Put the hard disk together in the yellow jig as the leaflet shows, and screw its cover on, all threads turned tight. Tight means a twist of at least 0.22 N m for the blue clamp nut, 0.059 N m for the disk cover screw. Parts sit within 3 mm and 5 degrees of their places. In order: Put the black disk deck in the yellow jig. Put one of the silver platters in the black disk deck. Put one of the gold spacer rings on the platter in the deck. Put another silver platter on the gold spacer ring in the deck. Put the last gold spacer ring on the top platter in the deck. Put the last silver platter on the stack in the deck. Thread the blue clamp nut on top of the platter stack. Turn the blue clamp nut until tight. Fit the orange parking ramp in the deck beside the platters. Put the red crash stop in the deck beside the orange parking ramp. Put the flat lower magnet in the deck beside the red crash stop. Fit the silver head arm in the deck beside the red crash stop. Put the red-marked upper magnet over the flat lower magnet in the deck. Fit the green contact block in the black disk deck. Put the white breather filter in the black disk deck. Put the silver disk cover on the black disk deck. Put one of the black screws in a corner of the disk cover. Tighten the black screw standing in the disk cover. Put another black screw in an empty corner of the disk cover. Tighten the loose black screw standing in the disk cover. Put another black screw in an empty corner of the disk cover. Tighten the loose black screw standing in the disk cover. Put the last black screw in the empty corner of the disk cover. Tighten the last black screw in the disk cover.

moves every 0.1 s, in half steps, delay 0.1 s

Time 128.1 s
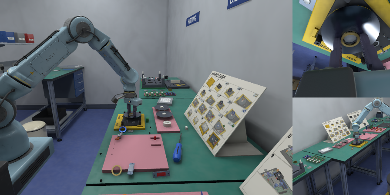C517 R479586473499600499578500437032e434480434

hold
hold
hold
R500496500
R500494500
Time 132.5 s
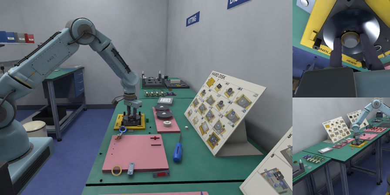C517 R479590473499600500578501438032e436482434

hold
hold
R500500500
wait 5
R499500502500500500510
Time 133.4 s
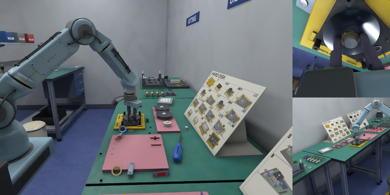C517 R479590473499600500578501438032e436482434

R497500503500500500506
hold
hold
hold
R500484500
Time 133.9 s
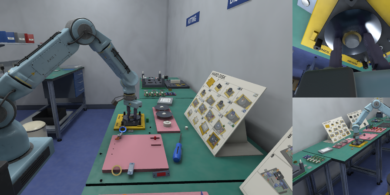C517 R479590474499600500578501438038e436482434

R503470499498500499482
R513466499500494491500
R524474500501488483500
R537478501501480472500
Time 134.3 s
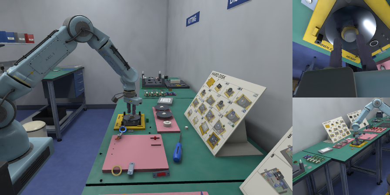C517 R480585474501600500579499439020e434479433

R548480502500472461500
R554480502499468453500
R556482501496466450500
R558488502491466448500
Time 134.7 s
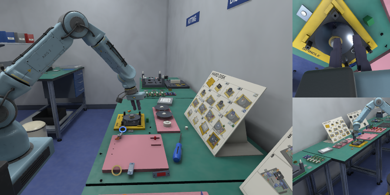C517 R490580474527596503586477455020e428476435

R554494502488470449500
R548498502487474455500
R541500501488478459500
R539504500489480462500
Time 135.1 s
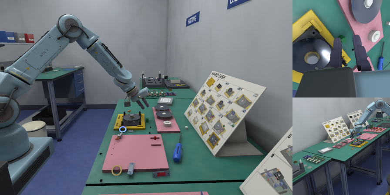C517 R501578474559581506580444478020e417479449

R541504501485482460500
R545504498482482457500e442618605
R541500501482484457500e453620586
R538498497484486462500e463620569
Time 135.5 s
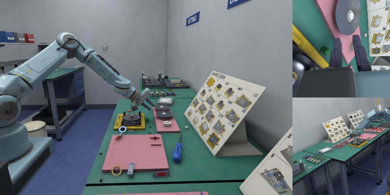C517 R510578475578562508562422496020e404498471

R524500500489492475500e477586542
Re487540518
hold
hold
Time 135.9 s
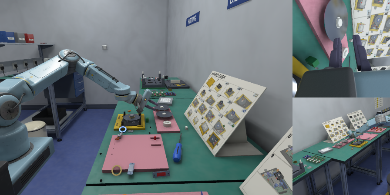C517 R515577475588547510547412506020e399515480

hold
R500500500
R497506501
R495522502501498498500
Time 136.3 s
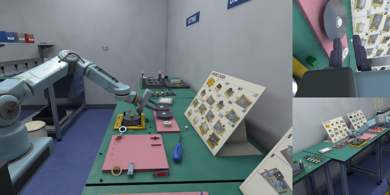C517 R515577475588547510546412506020e399515480

R492536503
R495538502
R497532501500500500497
R504520502
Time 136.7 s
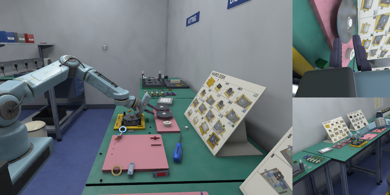C517 R514584475588546511546411506020e398522483

R508510501
R511506500
R513506501500500500497
R514504502
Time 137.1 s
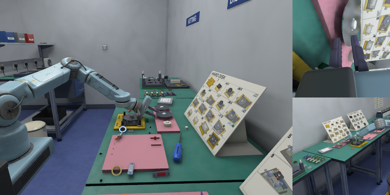C517 R516587476588546511546411506015e399525483

R513504501
R508502501
hold
hold
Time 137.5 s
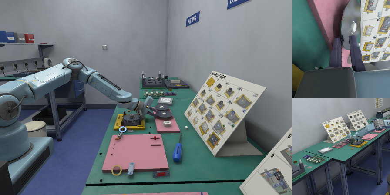C517 R518588476588546510546411506014e402525482

hold
R500500500501498498494
R500498500501498498486
R500492500
R502486501
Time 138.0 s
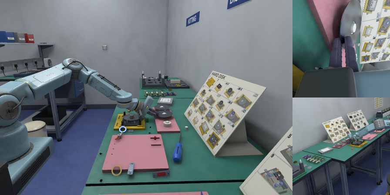C517 R518587476588546511545411507006e401526483

R502486501
R504486500
R506484501
R508478501
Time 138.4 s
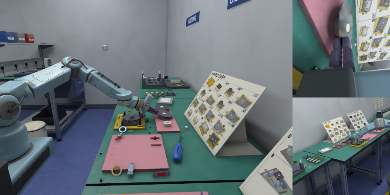C517 R518583476589545511544410506003e401523482

R508472501
R504472502
R502478501
hold
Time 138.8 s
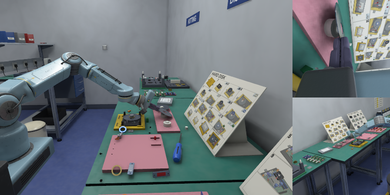C517 R519578476588545511545411506000e403517480

hold
hold
R471492496499502493500
R440484493499504487500
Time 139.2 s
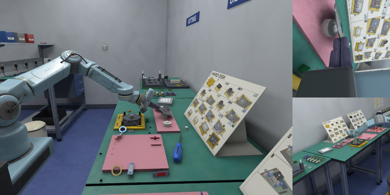C517 R519577476589545511545411506000e403516480

R414478492500506480500
R403480487500508476500
R392488487501506474500
R390498486501506472500
